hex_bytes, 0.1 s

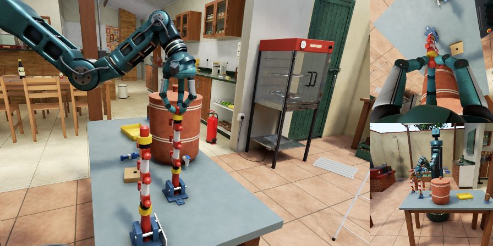R -13 151 632, 0 100 0, -80 0 61, 13, tips 0 -14 152, 14 8 151, -12 7 152. Base. Camera 456, 1 30 95, 100 -4 0

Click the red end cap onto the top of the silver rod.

800800828800800800FFF80082B7E47D97E67E38287E57E4800800800
